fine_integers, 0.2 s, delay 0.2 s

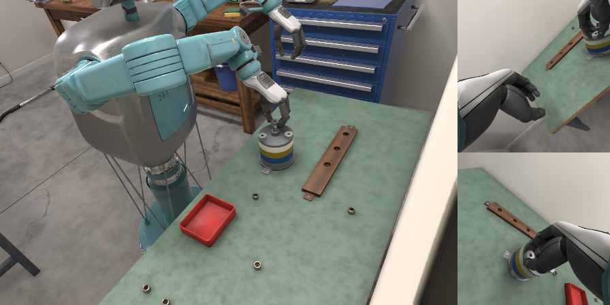R 501 -42 104, 0 1 -100, 93 -37 0, 16, tips 15 31 124, 24 61 125, 6 62 125. L 468 225 168, 0 0 -100, -97 25 0, 27, tips 15 -26 125, 23 -68 126, 6 -68 126. Base. Camera 722 -700 606, -38 66 -65, 91 39 -14
50079,-4227,10436,-25932,-17680,-88,1557,1545,3104,12404,2412,6115,12514,624,6206,12497,46787,22531,16826,-19241,24816,-20,2705,1498,-2581,12459,2342,-6808,12582,631,-6762,12551,0,0,0

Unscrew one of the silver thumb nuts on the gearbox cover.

50063,-4284,10309,-17894,-25781,-38,57,1545,4058,12167,2291,5675,12366,617,5803,12395,46786,22557,16836,-19240,24813,-23,2717,1497,-2547,12465,2338,-6792,12604,622,-6741,12574,-13,-18,0
